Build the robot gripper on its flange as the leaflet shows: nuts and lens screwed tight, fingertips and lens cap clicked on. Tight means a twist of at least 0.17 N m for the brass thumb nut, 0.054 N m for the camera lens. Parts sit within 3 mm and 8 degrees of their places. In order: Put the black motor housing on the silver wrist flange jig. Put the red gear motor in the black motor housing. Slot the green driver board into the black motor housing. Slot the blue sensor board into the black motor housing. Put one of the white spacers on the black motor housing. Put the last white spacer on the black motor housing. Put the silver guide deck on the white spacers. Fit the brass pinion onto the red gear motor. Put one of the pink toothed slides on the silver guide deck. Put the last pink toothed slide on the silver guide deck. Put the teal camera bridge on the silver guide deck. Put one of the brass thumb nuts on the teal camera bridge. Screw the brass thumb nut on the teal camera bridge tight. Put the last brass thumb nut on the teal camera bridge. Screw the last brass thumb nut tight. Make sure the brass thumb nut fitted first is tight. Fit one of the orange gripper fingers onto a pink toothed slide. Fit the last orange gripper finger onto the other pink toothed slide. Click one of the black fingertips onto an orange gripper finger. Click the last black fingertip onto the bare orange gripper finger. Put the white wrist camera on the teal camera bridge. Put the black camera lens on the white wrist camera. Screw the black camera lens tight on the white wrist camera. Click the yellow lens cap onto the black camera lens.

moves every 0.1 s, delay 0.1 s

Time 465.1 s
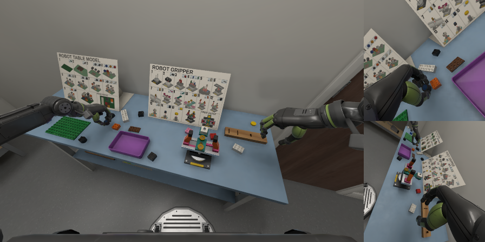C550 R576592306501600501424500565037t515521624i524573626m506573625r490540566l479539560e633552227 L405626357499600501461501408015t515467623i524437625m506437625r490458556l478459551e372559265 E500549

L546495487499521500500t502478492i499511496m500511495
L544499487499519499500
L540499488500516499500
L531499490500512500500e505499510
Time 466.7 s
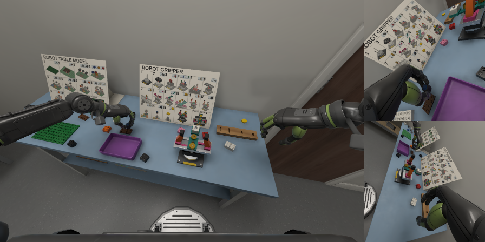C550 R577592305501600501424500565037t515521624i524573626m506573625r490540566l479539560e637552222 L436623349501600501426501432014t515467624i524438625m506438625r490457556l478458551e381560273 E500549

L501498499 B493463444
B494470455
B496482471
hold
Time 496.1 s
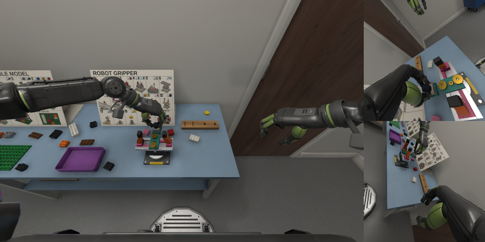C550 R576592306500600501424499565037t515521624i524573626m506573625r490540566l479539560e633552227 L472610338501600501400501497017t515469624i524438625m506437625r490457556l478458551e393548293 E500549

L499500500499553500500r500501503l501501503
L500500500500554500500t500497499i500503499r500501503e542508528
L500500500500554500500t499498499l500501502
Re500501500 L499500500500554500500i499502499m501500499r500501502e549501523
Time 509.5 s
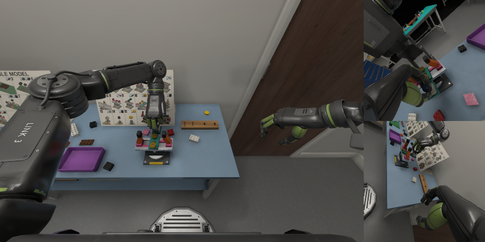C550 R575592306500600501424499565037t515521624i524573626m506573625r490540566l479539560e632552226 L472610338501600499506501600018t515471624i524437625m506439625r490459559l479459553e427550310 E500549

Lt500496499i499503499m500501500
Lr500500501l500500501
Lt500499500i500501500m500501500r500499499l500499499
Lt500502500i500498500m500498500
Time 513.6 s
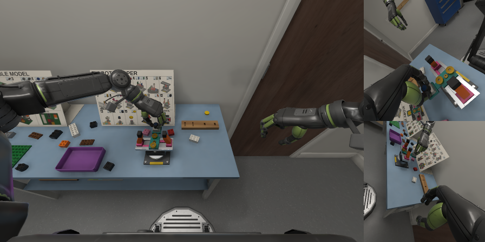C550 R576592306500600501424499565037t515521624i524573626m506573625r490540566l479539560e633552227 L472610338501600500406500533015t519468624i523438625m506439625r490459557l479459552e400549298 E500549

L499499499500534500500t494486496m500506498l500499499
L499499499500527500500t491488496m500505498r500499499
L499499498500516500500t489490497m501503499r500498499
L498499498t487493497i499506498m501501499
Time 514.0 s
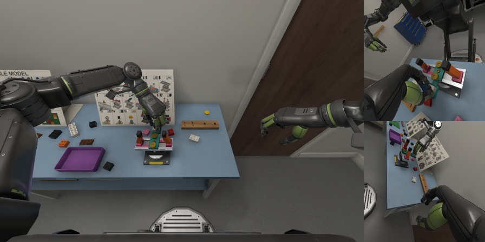C550 R576591305500600501424499565037t515521624i524573626m506573625r490540566l479539560e633552226 L472610338501600500429501571012t524467624i523438625m505441624r490458556l478458551e408551303 E500549

Lt487494498i500504499m501499500
Lt489496498
Lt493497499i500502499
Lt501499500i500499500m500503499
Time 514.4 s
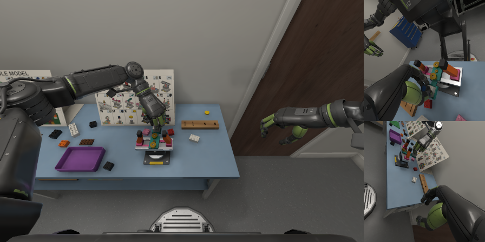C550 R576591306500600501424499565037t515521624i524573626m506573625r490540566l479539560e633552227 L472610338501600500431501572013t519467624i524441625m506437625r490457556l478458551e408551303 E500549

Lt503501500i500497500m500501499
Lt502503500i500495501m500498500
Lt500506500i500493501m500495500
Lt496508500i500493500m500493500r500500503l500501501
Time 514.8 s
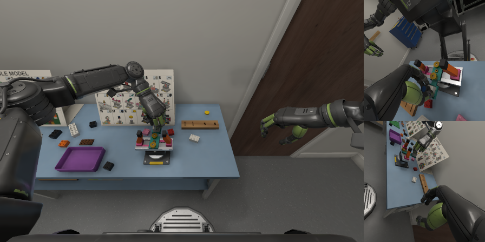C550 R576592306500600501424499565037t515521624i524573626m506573625r490540566l479539560e633552226 L472610338501600500431501572018t522469624i524437625m506436625r490457556l478458551e408551303 E500549

Lt495506500i500495500r500501504l501502505
Lt495503500i500497500r500502507l500502504
Lt496501500l501502506
Lr500500503
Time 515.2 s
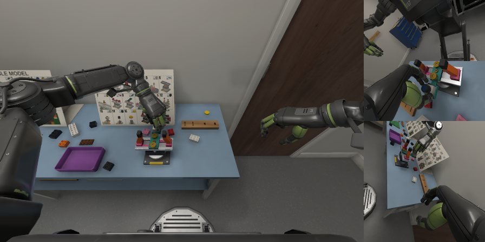C550 R576591306500600501424499565037t515521624i524573626m506573625r490540566l479539560e633552226 L472610338501600500431501572031t517476624i524431625m506430625r490459562l478460555e409551303 E500549

Lr500500502l501500504
Lr500500502l500500502
Lr500501502
hold
Lt500494499i500503499m500502499r500501500l500500499
L499499499500496500500t499500500i500501500m501500500r500500501l501500500e498497499
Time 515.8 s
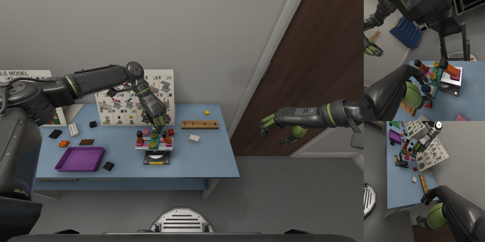C550 R576591306500600501424499565037t515521624i524573626m506573625r490540566l479539560e633552226 L472610338501600500431501572031t515476624i524430625m506430625r490460565l478461559e408551303 E500549

L499499499500482500500t500492498i500504499m500503499r500500499l500500499e487495493
L498499499500469500500t501486497i499507499m500507499r500500497l501500498
L498499498500463500500t500502501i500498500m500500501r500500501l500500501
L499498498501462500500t500507502i500496501l500500501e474490481
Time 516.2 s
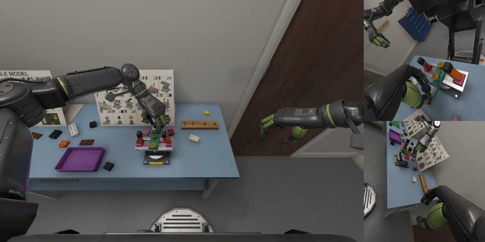C550 R576592306500600501424499565037t515521624i524573626m506573625r490540566l479539560e633552226 L472610338500600500412500547018t515467622i523435624m506434624r490460564l479461558e399549298 E500549

L499499498501466500500t500510502i500495501m500496501r500500502
L499499499500474499500t500505501
L500498499500486499500t500501500m500499500
hold
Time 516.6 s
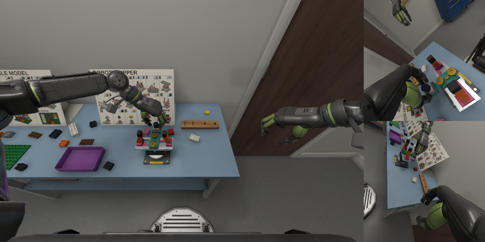C550 R576591306500600501424499565037t515521624i524573626m506573625r490540566l479539560e633552227 L472610338501600500400501504032t515477625i523430625m506430625r490460566l478461559e393545293 E500549

hold
L499500499500500500500
hold
Lt500495500i500505500m500505500
hold
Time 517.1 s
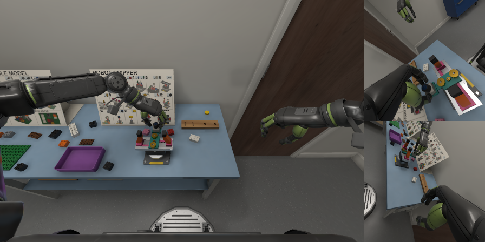C550 R576591306500600501424499565037t515521624i524573626m506573625r490540566l479539560e633552226 L472610338501600500400501502031t515476624i523430626m506430625r490460566l478461559e393545292 E500549

Li500506500m500505500
Lt500496500i500505500m500504500
Lt500496499i500503499m500503499
Lt502482494i499509497m500508496r500500498l501499498
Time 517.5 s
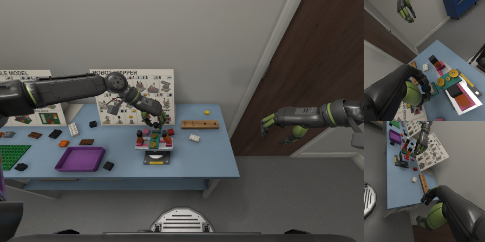C550 R576591306500600501424499565037t515521624i524573626m506573625r490540566l479539560e633552227 L472610338501600500400501502019t515471624i523437626m506436625r490460566l478461559e393545292 E500549

Lt503469487i498515494m499514493r500500497
Lt504466484i498517493m499516492r500500497l501500497
Lt504466484i497518493m499517492r500500497l500500497
Lt504468485r500500497
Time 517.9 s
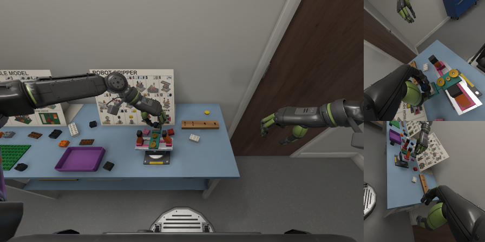C550 R576591306500600501424499565037t515521624i524573626m506573625r490540566l479539560e633552226 L472610338501600500400501502014t515467623i524438625m506437624r490460563l479460557e393545292 E500549

Lt504469486r500500497l500500498
Lt503472488i497516494m500515493r500500497l501499498
L499499499500503500500t503476490i498514495m500513494l501499498
L499499500500517500500t502479492i498512496m500511496r500499497l500499498
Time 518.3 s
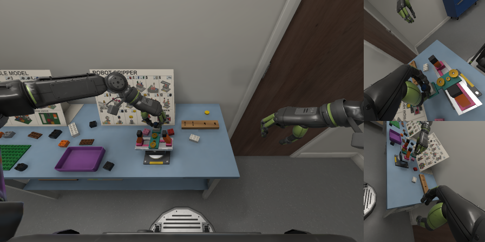C550 R576591306500600501424499565037t515521624i524573626m506573625r490540566l479539560e633552227 L472610338501600500400501503014t515467623i523438625m505437624r490460559l479460554e393545293 E500549

L499499500500532500500t502481493i499511496m501510496l500500498e520508517
L500499500500538500500t501483494i498510497m501509497l500499498
L500499500500538500500t498484495m501508497r499499499l500499499
L499499499500534499500t494485495m500506498
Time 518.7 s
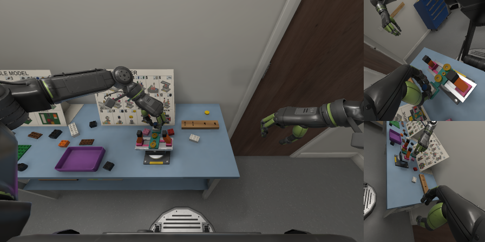C550 R576591306500600501424499565037t515521624i524573626m506573625r490540566l479539560e633552226 L472610338501600500408500540014t520467623i524437625m506439624r491459557l479459552e400548298 E500549

L498499498500527500500t491485495r499499499e523500513
L498499498500515500500t489486495m500503499r500499499
Lt487487495r500498499
Lt486487495m501502499
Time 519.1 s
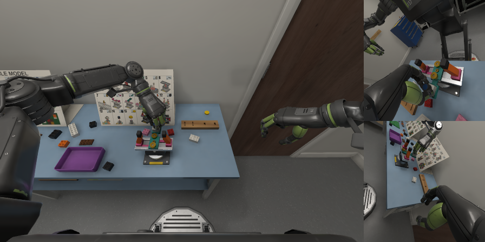C550 R575591305500600501424499565037t515521624i524573626m506573625r490540566l479539560e632552226 L472610338502600500431501572013t524467623i523436625m505441624r490458556l478458551e408550303 E500549

hold
Lt493492498i500508498m501501500
Lt498497500i500502500m500501500r500501500
Lt501501500i500499500m500499500
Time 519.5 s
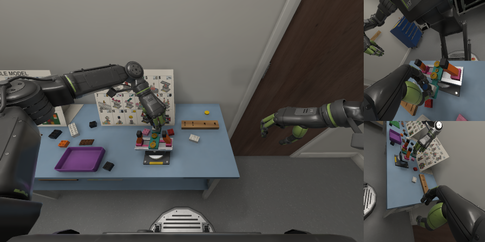C550 R575591305500600501424499565037t515521624i524573626m506573625r490540566l479539560e633552226 L472610338502600500430501572014t523467624i523436626m505441624r490457556l478458551e408550303 E500549

Lt500503500i499497500m500496500
Lt499505499i499495499m500492500
Lt495508500i500494499m500489501r500501502l500502504
Lt494506501i501496500m501491501r500502506l500501503
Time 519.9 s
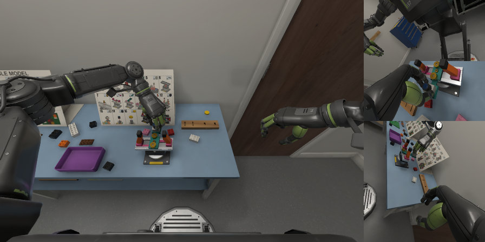C550 R576591306500600501424499565037t515521624i524573626m506573625r490540566l479539560e633552226 L472610338501600500431501572025t522472623i522431625m505434624r490458557l478459552e409550303 E500549

Lt494504501i501499500m501496501r500501505l500502506
Lt496501500
Lt497500500r500500502l501501504
Lr500500502
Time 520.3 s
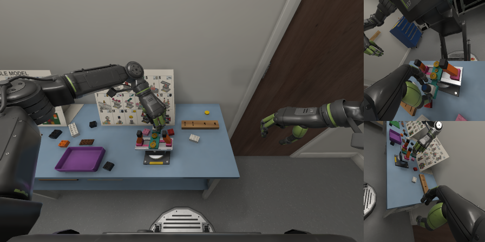C550 R576591306500600501424499565037t515521624i524573626m506573625r490540566l479539560e633552226 L472610338501600500431501572031t516476624i523429625m506430625r490459563l479461558e409550303 E500549

Lr500500502l501500502
Lr500500502
Lr500500502
Rt500496501i499506501m500494498
Rt500485502i497517502m499483487 Lr500500502
Rt500474501i496526500m499472468
Rt500472498i495525497m500476459
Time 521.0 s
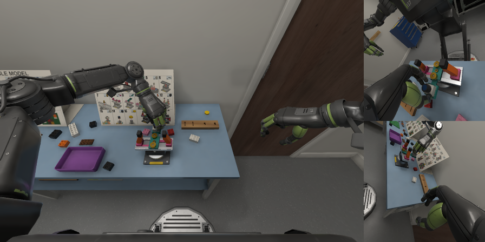C550 R576591306500600501424499565046t515512626i522585627m506561617r490540566l479539560e633552226 L472610338501600500431501572031t515476624i523429625m506430625r490459566l479461560e409550303 E500549

Ri494516496m501488465
hold
Rm500500492
hold
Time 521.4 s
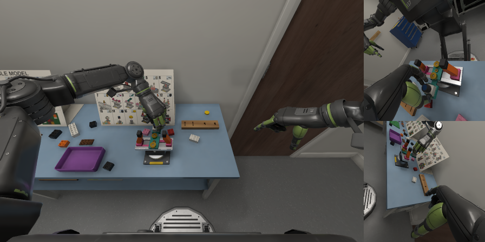C550 R576591306500600501424499565070t515489623i516605624m506543576r490540566l479539560e633552226 L472610338501600500431501572031t515476624i523429625m506430625r490459566l479461560e409550303 E500549

Rt500499500m500500499
hold
hold
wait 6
R495504508500502500500t500510502i499485502 L499487499
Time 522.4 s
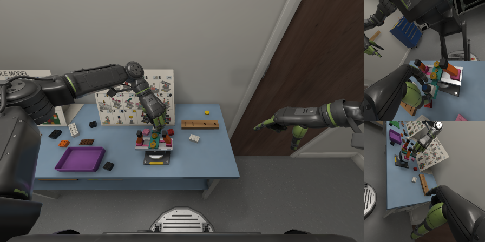C550 R576591306500600501424499565071t515488623i516605624m506543575r490540566l479539560e633552226 L472610338501600500431501572031t515476624i523429625m506430625r490459566l479461560e409550303 E500549

R490510519500504500500t500514501i499482497 L497474498500499500500
R485517531500507500500t500514501i500484495 L490468493500492500500
R481521539500509500500i501487484 L480468487500483500500
R478522543501509499500i501489486 L470472481500476500500e455483466
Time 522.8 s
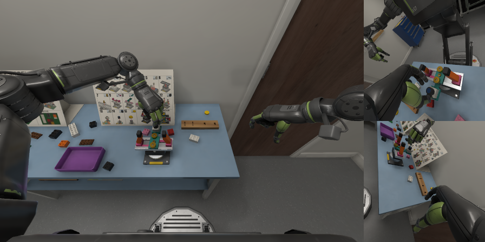C550 R570599318499600500430499572045t515504626i515584618m506543575r490540566l479539560e632554241 L468598335501600500422501563031t515476624i523429625m506430625r490459566l479461560e400544298 E500549

R478522543501509499500t500500497i501491489 L465478477500472500500
R478523544501510500500t500505494i500497497 L464486475500468500500
R479524544501510500500t501511486i500498500 L466493476500467500500
R480524544501510500500t501511484i500499500 L467497477499467500500
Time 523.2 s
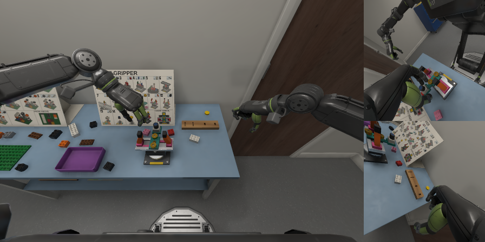C550 R562610338500600500441500580035t516510619i516576608m506543575r490540566l479539560e627559261 L453592326501600501402500522031t515476624i523430625m506430625r490459566l479461560e380542278 E500549

R480524545501510500500t500509487 L466499477499467500500
R480524545501510499500t499503502i501494498m500501499r500500499l500501499 L467499477500467500500
R480525545501510499500t499497502i500500499m500501500r500500501l500501500e470511539 L469499478500467500500
R481524544501510500500t501502498i500501500r500500501 L467499477500469500500
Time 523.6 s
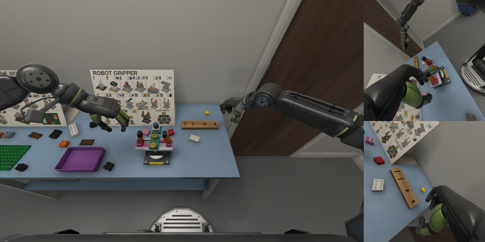C550 R553621357500600500453500588026t515517612i517571607m506544574r490540566l478539559e616564279 L439592317501600501404501472031t515476624i523430625m506430625r490459566l479461560e368547253 E500549

R481523545502510500500r500500501 L465499476500471500500
R481523544502510500500t501503496 L471499480500476500500
R481524544501510500500 L480499485499482500500
R482526542501510500500 L490499492499491501500
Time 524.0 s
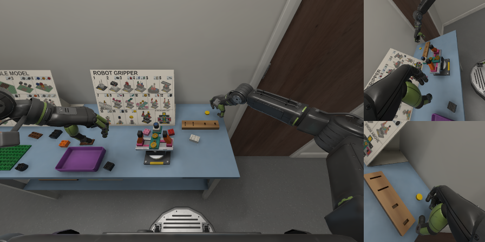C550 R546630375500600500464500593025t517519607i516574607m506544575r490540567l478540560e604569291 L427592310501600501419502442031t515476624i523430625m506430625r490459566l479461560e365553236 E500549

R485527537501509499500 L498499497500497501500
R492526522
R498522509
R501513501
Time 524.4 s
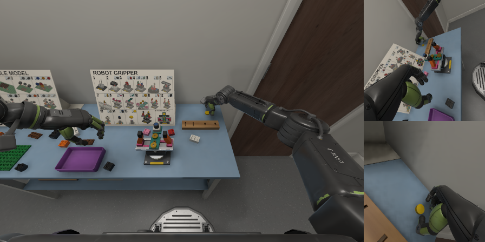C550 R540643387501600500473500596025t517519606i516574607m506544575r490540567l478540560e585577300 L425592308500600501422501437031t515476624i523430625m506430625r490459566l479461560e365555231 E500549

R501503499
hold
L500499500
hold
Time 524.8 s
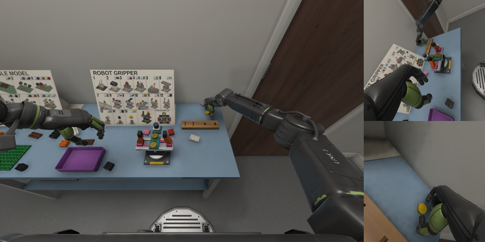C550 R540644388501600501473499596025t517519606i516574607m506544575r490540567l478540560e584577300 L425592308500600501422501437031t515476624i523430625m506430625r490459566l479461560e365555231 E500549

hold
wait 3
R501499499 L502499499
L502498498
L502498498
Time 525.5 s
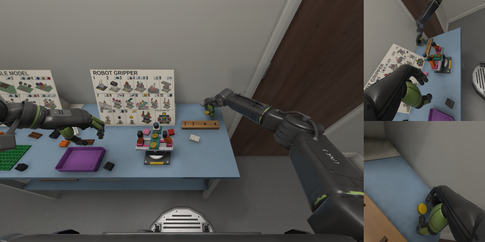C550 R540644388501600501473500596025t517519606i516574607m506544575r490540567l478540560e584577300 L425592308500600501422501437031t515476624i523430625m506430625r490459566l479461560e365555232 E500549

R501499499
hold
hold
R500504500500500501500
R500509501
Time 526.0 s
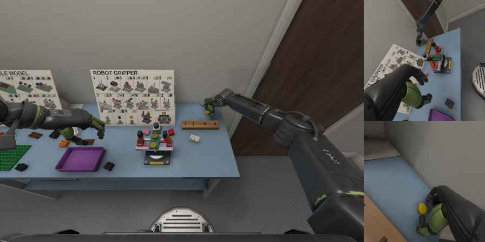C550 R540645388500600501473499596025t517519606i516574607m506544575r490540567l478540560e584578300 L425592308500600501422501437031t515476624i523430625m506430625r490459566l479461560e365555232 E500549

R500511500
R501509500
R501505499
hold
